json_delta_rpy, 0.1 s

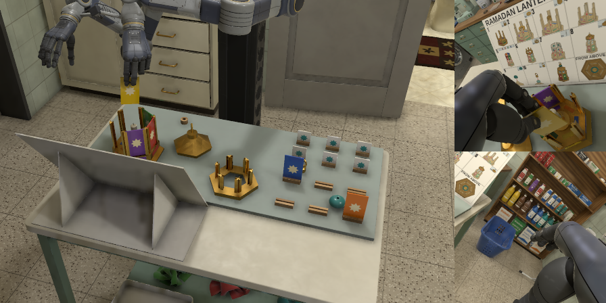R 421 -431 1004, 42 5 -90, 90 9 43, 96, tips 15 -12 123, 21 106 124, 4 106 125, -13 107 122, -28 104 102. L 537 -108 1073, 13 -6 -99, -81 -58 -8, 0, tips 15 -41 124, 24 -52 126, 6 -52 125, -10 -43 56, -22 -42 51. Base. Camera 1598 583 1813, -73 -27 -63, -35 94 1

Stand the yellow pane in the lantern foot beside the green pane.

{"left": {"position": {"x": 0.2, "y": -0.4, "z": -2.9}, "rotation": {"roll": 0.0, "pitch": -0.2, "yaw": 0.5}}}
